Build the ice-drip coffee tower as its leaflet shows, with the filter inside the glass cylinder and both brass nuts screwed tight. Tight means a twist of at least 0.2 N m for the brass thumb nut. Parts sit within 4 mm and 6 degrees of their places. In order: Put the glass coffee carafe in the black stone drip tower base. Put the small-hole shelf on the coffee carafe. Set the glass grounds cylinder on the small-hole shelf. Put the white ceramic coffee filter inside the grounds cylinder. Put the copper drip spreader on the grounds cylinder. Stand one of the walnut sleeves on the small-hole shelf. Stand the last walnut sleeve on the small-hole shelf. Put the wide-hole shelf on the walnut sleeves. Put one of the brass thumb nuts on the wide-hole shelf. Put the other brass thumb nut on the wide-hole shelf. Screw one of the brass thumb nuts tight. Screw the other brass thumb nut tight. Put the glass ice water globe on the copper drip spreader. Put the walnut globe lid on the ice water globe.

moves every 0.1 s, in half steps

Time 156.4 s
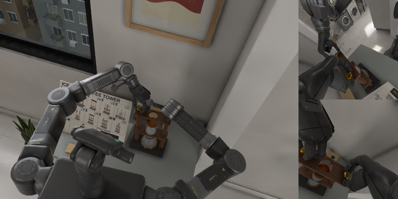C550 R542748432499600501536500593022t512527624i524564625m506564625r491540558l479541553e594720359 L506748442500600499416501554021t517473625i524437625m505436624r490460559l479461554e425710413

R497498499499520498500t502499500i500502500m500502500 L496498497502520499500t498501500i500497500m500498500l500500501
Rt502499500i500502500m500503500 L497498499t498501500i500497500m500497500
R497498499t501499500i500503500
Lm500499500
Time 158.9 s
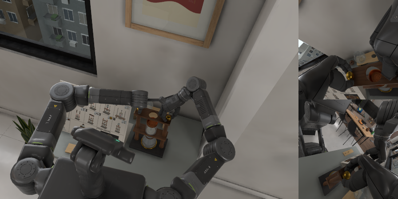C550 R541748431500600500403500475022t516526625i524563625m506563626r490541566l479539560e585717369 L506749442500600500504500400021t514473625i524437626m506436626r490460566l478461560e427701413

R499498498499602498500t500515497i499497499m500497498r500500497l500500497e559510429 L496498497500600500500t502489498i499502499m500503498r500500499l501500499
R499498498500622500500t500512497l501500497 L496498497500620500500t501484497i499503499m500505498r500500497l501500497
R496498497502622499500t503512497i499496499m500495498r500500497 L496498497500622500500t499483496i499506498m500506498e421508498
R497498499502614499500t506512497i499495499m500493498r500500497l501501498 L496498500500614500500t496485496m500507497r500500497
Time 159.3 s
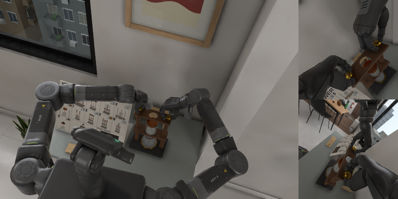C550 R542749431501600499410501543020t512529624i524563625m506565625r490540563l479539557e596718356 L506749442499600499439499420018t519469625i524436626m506436626r491460564l479461557e412703413

R498498501501606502500t507509498i499497499m500495498l500500498 L496498502499606498500t494487496m500508497r500500497l501500497
R498498501501600502500t507511497i499496498m499494497r500500497l500500498 L498498501499602498500t492487496
R497498499501600502500t508513497i499495498m499493497r500500497l500500498e501516493 L499498498499600498500t492489497m500506498r500500497
R494498496500600500500t509514496i499494498l500501498e488530512 L500498496499600498500t492487496r499500497l500500498
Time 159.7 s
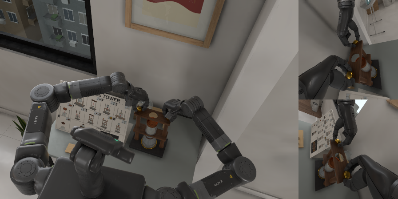C550 R542749432500600500455500589019t512529624i524564625m506563624r490540560l479540554e600717350 L506749442498600500403498474019t518470625i524435626m506438625r491460561l480461555e409706413

R496498497500604500500m500496499r500501497l500501498 L498498496499604498500t492486495l500500498e553516503
R495498498500608500500l500501498 L497498495499610498500t496486495r500499498l500499498
R495498498500600500500t505507498i499497499m500498499r500500499l500500499 L497496495499602498500t499492498i500504499m500503499l500500499
R495498498499578498500t501500500i500499500m500499500r500499501l500499501 L497498493499578498500t503500501i500501500m500501500r500500501l500500501
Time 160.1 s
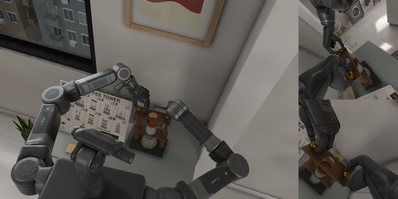C550 R542749431499600500512500599019t513529624i524564625m506563625r490541557l478541552e595721356 L506749443499600500405499532017t511469624i524435626m506439625r490460558l479460553e421709414

R495498498499542498500t500499500i500501500m500500499l500500501 L497498493500542500500t503502501i500499500m500499500
R495498498499504498500t501499500i500502500m500502500l500500501 L496498495501504502500t501501500i500498500m500498500
R495498498499462498500t501498500i500503500m500503500 L496498497501464502500t501501500i500497500m500498500e463494502
R496498497497424499500 L497498499501424502500t501502500i500496500m500497500
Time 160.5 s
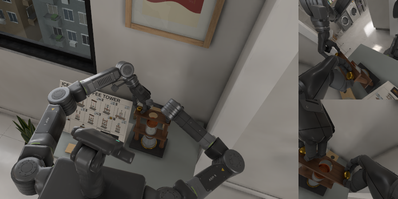C550 R542749432499600500533500594023t511527624i524565625m506564624r490540558l478541553e593721359 L506748442500600500415500552023t514473625i524434626m506436625r490460559l479461554e424709413

R496498497499400498500t501499500i500501500 L496498500500398500500t501503500m500497500l501500500
R499498498500394500500 L496498497499394498500i500499500
R499498498501396502500e519486471 L496498497501398497500
R499498498501400502500 L499498498501402497500m500499500r500500501l500500501
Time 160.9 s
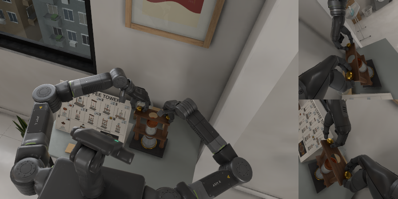C550 R541749431501600499473501596026t513526624i524567625m506566625r490540558l478541553e599720351 L506749442499600500400499493029t514476625i524431626m506433625r490460559l479461554e409705413

R500498500501404502500 L499498498500404500500t500500499r500500502l500500502e493474499
R497498499500404500500 L499498498499404498500t500499499e512498501
R497498499500398500500 L499498498499396498500r500500502l500500502
R497498499500392500500r500500501l501500501 L498498501502390499500r500500502
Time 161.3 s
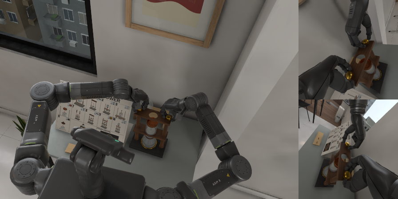C550 R542749431501600500417501555026t513526624i524567625m506566625r490540558l478541553e597720354 L506749442500600499428499430028t515476624i524431626m506433625r490460561l479461556e410702413

R496498497500384500500t501500500m500501500r500500503l501499502 L497498499500382500500r500500502l500500502
R496498497500378500500t502501501i500501501m500500501r500500508l501498506e437484586 L497498499500378500500r500500502
R496498497500394500500t502505501i500497501m500497501 L497496499500394500500
R497498499500426500500t501505500 L497496499501426502500t500501500i500499500m500498500
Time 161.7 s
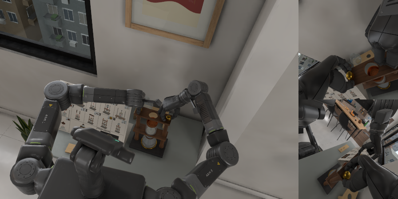C550 R541749431500600500400500492026t514526625i524567625m506566625r490540564l479539557e586718368 L506749442501600499487499401028t515475624i524431626m506433625r490460564l478461558e424700413

R498498496500470500500t501502500i500494500m500495500 L496496497501470502500r500500501l501500501
R496498497499508498500i500493500m500499500 L496498495501508502500r500500502e500492500
R496500497501550497500t499505499i500498499m500499499 L495498498499548503500m501499500l500500502e460494504
R499500498501584497500t500511497i499497498m500497498r500500498l500501499e553508439 L496498497498582501500r500499501l500500501
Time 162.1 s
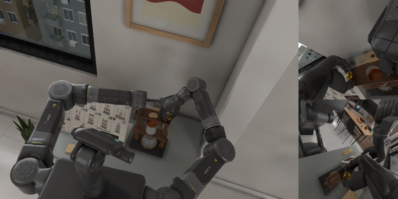C550 R541748431500600499403500476022t516526625i524562626m506564626r490540566l479539559e586718369 L506749442500600500502500400030t514476624i524431626m506431625r490460565l479461558e425699413

R499500498502604499500t501517496i499496498m500494498r500500497l500500498 L496498497498604501500
R500498500500612500500t503517496i499495499m500493498l501500497 L498498496500610500500
R497498499501612502500t505515496m500492497r500500497l501500497 L497500499499610498500
R498498501501606502500t509515496i498494498r500500497 L497498499499606498500e454514498
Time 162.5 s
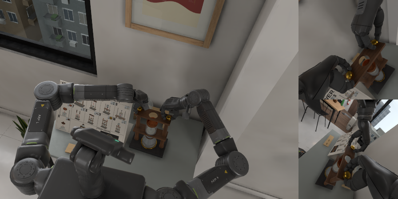C550 R542748431501600499413501549019t510529624i525563626m507564626r490540563l479539556e596719355 L506749442498600499435498424030t514476624i524431626m507430625r490460566l479461559e412702413

R496498497500602500500l500500498 L498498501499604498500
R497498499502600499500t509515496m499492497r500500497l500500498 L497498499501600497500
R500498500502594499500t506510498i499497499m499494498r500500499e505486493 L498498501500592496500
R500498500503574501500t501502500i500499500m500498500r500500501l500500501 L498498501501574497500
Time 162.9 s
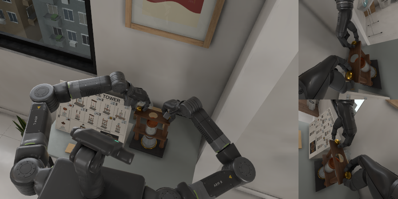C550 R541748431500600500452500587019t513529625i524561625m507565626r491540560l479539554e600717350 L506749442499600500404499471031t514476624i524431626m507430625r490460566l479461559e409706413

R503498501500548500500t497499500i500502501m500500499 L500498500499548498500i500499500m500499500
R500498500500510500500t498498500i500502500m500502500 L501498497500510500500
R499498498500474500500t499498500i500502500m500503500 L498498496500474500500e487482500
R499500498500440500500t499498499i500503499m500503500 L496498497501438502500
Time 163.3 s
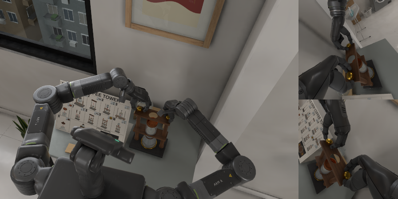C550 R541748432500600500474500597023t512526625i524564626m507566625r491540562l479539555e600717350 L506749442500600500400500495031t514476624i524430626m507430625r490460566l479461559e410707413

R498500496500418500500t500495499i500507500m500505500r500500501l500500501 L496498497500416500500
R497498499500406500500t501495500m500503500r500500502l500500502 L497498499500406500500
R497498499500402500500t502497500m500503500r500500503 L497498499502404499500
R496498500500402500500t502500500i499502500l500500502 L500498500500402500500
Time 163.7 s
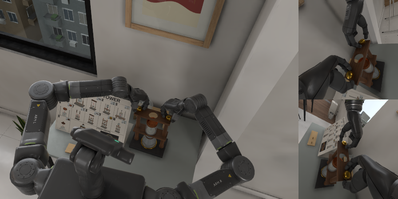C550 R542749431500600499430501571032t513522624i524570625m507570625r491540563l479539557e598718352 L506749442499600500416499446031t514476624i524430626m507429625r490460566l479461559e409700413

R496498497500408500500l500500502 L499498498501408497500
R496498497500426500500t501501500r499501501 L497496499501426497500
R496498497500450500500 L496496497502448499500
R496498497502474499500i500499500r500500501 Le520488499
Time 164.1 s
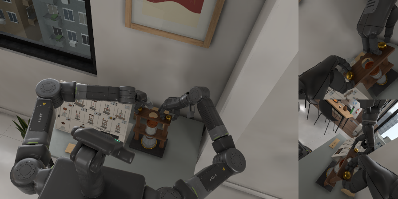C550 R541749431500600499402500521033t515523624i523571625m507571625r490540565l478539559e593719360 L506748442500600500459500409031t514476624i524430626m507429625r490460566l479461559e415698413

Rr500500501 L498498496498490501500
hold
hold
R498498501500488500500t500501500i500499500m500499500e493492512 L497498499500488500500t501499500i500502500m500501500
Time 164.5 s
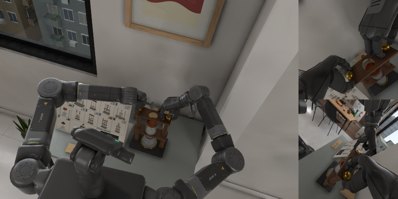C550 R541749431500600500401500517032t515523624i523570625m507571625r490540566l478539559e592719361 L506748442500600499463499407031t514476624i524430626m507429625r490460566l479461559e417697413

R500498500500472500500t501503500 L497498499502468499500t501497500m500502500
R498498501500456500500t501510498i500495499m499495499r500500498l500500499 L497498499503436501500t501489498i499506499m499505499r500500498l500500499
R499498498500446500500t501515497i500493499m499493498r500500497l501500497 L499498498501412502500t500496500i500505500m500505500r499500500l500500501
R497498499500442500500t502519495i499490498m499490497r500500497 L499498498500430500500t500501500i500505500m500505500
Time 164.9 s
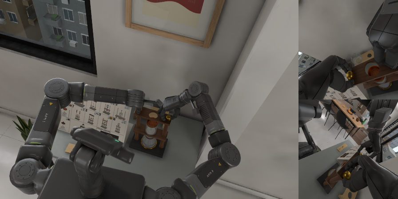C550 R542749431500600500400500497025t516528624i523567625m506568625r490540565l478539559e588718366 L505749442500600500489500401024t515472624i523434625m506433625r490460565l479461559e425696413

R496496497500444500500t501520494i499491498m500492497r500500497l501501497 Li500499500m500504500r500500501l500500501
R493496499499462498500t501520493i499490497m500490497r500500497l501501498 L496498500500492500500t501499500i500501500m500501500
Rt499520493i499489497l501501498 Lt501489497i499505498m500504498r500500499l500500498
Rt497520493i499490497r500500497l500500498 Lt502481495i499509498m500507497r500500497l501500497
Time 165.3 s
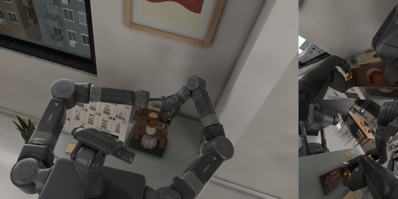C550 R542749432500600500405500467018t520531624i524564625m506564624r490540561l479540555e583717371 L506749442500600500513500401022t515473624i524436625m506436625r490460566l478461560e429697413

Rt496518494i499492498m500493498l500500498 Lt501489498i499505499m500504499
Rt495515495i499494498m500495498r500501497l500500498 Lt501488497i499506498m499505498r500500497l501499497
Rt495511497i499496499m501497499l500501498 Lt501486497i499507498m499506498r500500497
Rt494508497i499498499m501498499r500501498 L497498499500510500500t502485496i499508498m499507497l501500498
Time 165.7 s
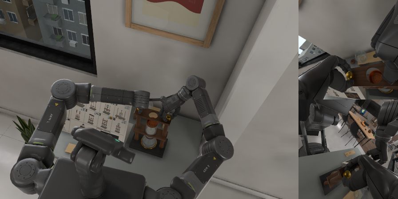C550 R542749431500600500405500467019t518530624i524564625m505564624r490541558l479540552e583717371 L506749442500600500512500401020t515472624i523437625m506437625r490460562l479460556e429697413

Rt494506498i499499500m501499500r500501498 L497498499500522500500t502483495i499508498m500508497r500500497l500500498e483492502
Rt495505499m500499500l500501499 L496498500500530500500i499508498l500500498
Rt497507498r499502499 L496498500500532500500r500499497l500500498
Rt499509498i500497499m500497499 L497498499500532500500l500499498
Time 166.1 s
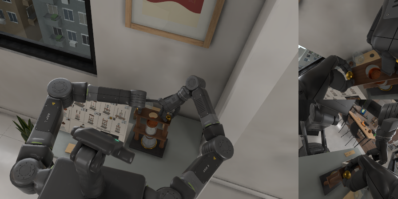C550 R542748431500600500406500467021t514529624i523565625m506565625r490542556l478541551e583716371 L506749442499600500499500400019t516471624i524437625m506438625r490460559l479460554e425696413

Ri500496499 L497498499502532499500t499481494i499510497r500499498l500499498
Ri500497499 L497498499501532497500t498479493i498511496m500508497
Rt500508498 L499496498499532498500t498477492i498512496m500508496r499499499l500499499
Ri500498500 L499496498500532500500t497477492l500499499
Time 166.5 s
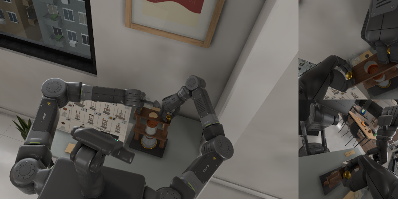C550 R542749431500600500406500467020t515529624i524564625m506564625r490543556l478542551e583716371 L506749442500600500477500403018t519471624i524437625m506439624r490459557l478459552e420697413

L499496498500530500500t496477492m500507497r500499499
Rm500498500 L498496496502520499500t494477492r500499499
Rt499507499l500500501
Rt499505499i499499500m500499500r500500501
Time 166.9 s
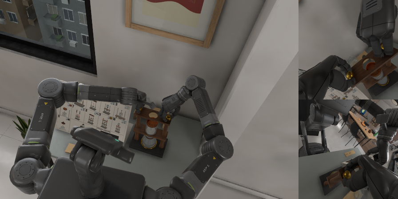C550 R542748431500600500406500467020t515529624i524564625m506564625r490543556l478542551e583716371 L506749442499600501464500407017t521470624i524437625m505439624r490458556l478458551e417697413

Rt499504499r500499502l501499502 L499498498t492478492
Rt500503499m500500499r500499503l501499502
Rt500502500i500500499r500499503l501499503 L499498498499508498500t491478492
Rm500501500r500499503l500499503 L501498497497518499500
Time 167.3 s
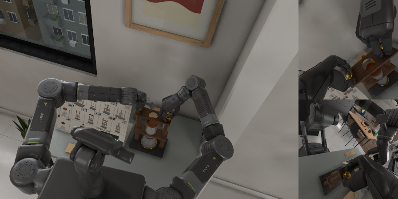C550 R542748431500600500406500467022t515528624i523564625m506565624r490542560l479541554e583716371 L506749442500600500462500408017t520471624i524437625m505439624r490457556l478458551e417697413

Rr500499503 L501498497497520499500t490478492
Rt500506498i500499500m500499500
Rr501500500 Li499509497m500511496
Rt500505499r500500499
Rt501506499i500498500m500498500l501500499
Rt501510498i499496500m500496499r500501498l501501498 Lt494484495i499506498m500508497
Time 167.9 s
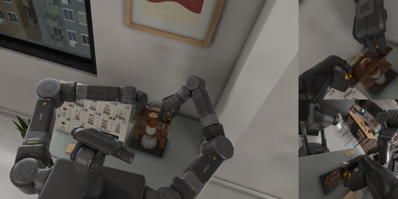C550 R542749431500600500405500467021t515528624i524565625m506565625r490541561l478540556e583716371 L507749442500600499455500411016t517470624i524440625m505437625r490457556l478458551e415698413

Rt502516496i499494499m500494498r500501498 L490498503500492500500t498494499i499502500m500503499
Rt502519494i499493498m500493497r500501497l500501498 L488496503503486501500t500501500i500499500m500499500
Rt502521493i499492497m500492497l500500498 L488498503503486501500i500499500
Rt503523492i499491497m499491497r500501497l500500498 L490498503
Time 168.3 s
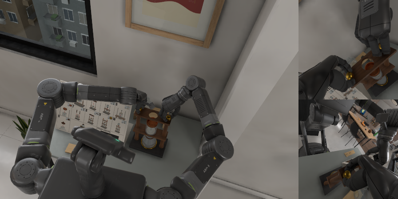C550 R542749431500600500405500467019t515530624i524564625m506564625r490542558l479541553e583716371 L506748442500600500460500408021t519473624i524438625m505435625r490457556l478458551e416698413

Rt503523491i498490496m499490496l500501498
R496498497500502500500i498490497
R495498498500512500500
R495496498500526500500 Lt498498499i499502499
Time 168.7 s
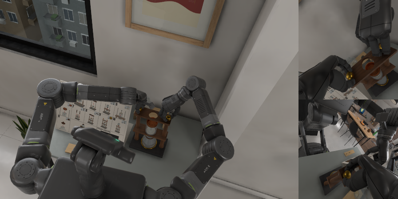C550 R542749431500600500405500469018t515530624i523563625m506564625r490543556l478542551e583717371 L506748442500600500461500408021t519473624i524437625m505435625r490457556l478458551e416698413

R495496498500532500500
R496498497502534499500 Lt498497499
R496498500502532499500
R496498500500530500500t507524492 Lt497499500i499500500m501500500r500502510l501503509
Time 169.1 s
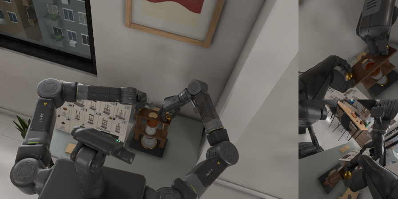C550 R542749431500600500400500491018t512530623i524562625m506564625r490543556l478542551e587718367 L506748442500600500461500408021t518473624i524437625m505435625r490458556l478458551e416698413

R496498500500530500500e519500480 Lt498494499i499502500m501503499r500502509l501503508
R496498500500532500500 Lt499489498i499505499m501505498r500501504l501501504e502490499
R496498502502532499500t510524491 Lt500487497i499507498m500506498r500500497l501500498
R496496502501530502500 Lt500490497i499505498m500504498r500500497
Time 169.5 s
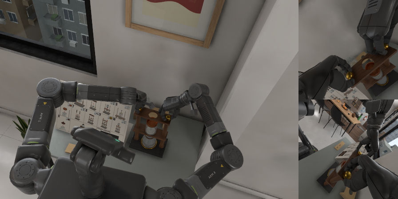C550 R541748431500600500400500510019t512530624i524562625m506565625r490543556l478542551e590717363 L506748442500600501461500408020t517471624i524437625m506436625r490459562l479461556e416696413

R498498501501520502500 Lt500493498i499504499m500504499r500500497l500500498
Lt499495499i500503499m500503499r500500497l500500498
Lt499496500i500503500r500499498l500499498
Lm500502499
Lt499497500i499502500m500502500l500499500
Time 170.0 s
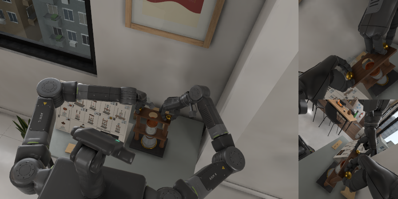C550 R542749431499600500401499516018t516530624i523561625m506565625r490543556l478542551e592718361 L506748442500600501461500408021t517472625i524437626m506436625r490459559l479460553e416696413

R496498502501508497500 Lt499498499m500501500r500500501l500500501
R496498502501516497500 Li499501499r500500502l500500502
R498498501500520500500 Lt499498499r500500503l500501503
Rt503523492i499493498m500489496 Lt499498500r500500503
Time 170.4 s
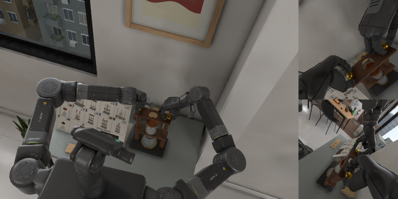C550 R542749431500600500403500523018t517530624i523561625m506565625r490543556l478542551e593718360 L506748442500600501461500408022t517473624i524436625m506436626r490459561l478460555e416696413

R498498501500506500500 Lt499499500
Lt499497500i500503500
Li500502500
R497498499500500500500 Lt499498500
